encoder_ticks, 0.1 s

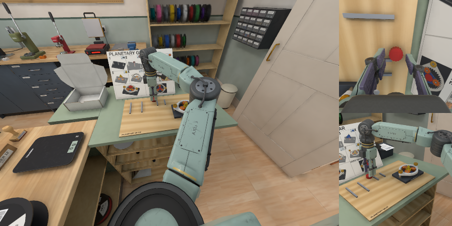R joints 42 104 -91 70 -77 93 121, 847 -70 53, 3 0 -100, 100 -6 3, 45. Torso joints 619. Camera 235 -20 491, 69 -18 -70, -25 -97 0
2530,3233,1016,2845,1171,3102,3430,45,619

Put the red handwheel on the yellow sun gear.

2514,3220,1002,2820,1170,3107,3418,45,619
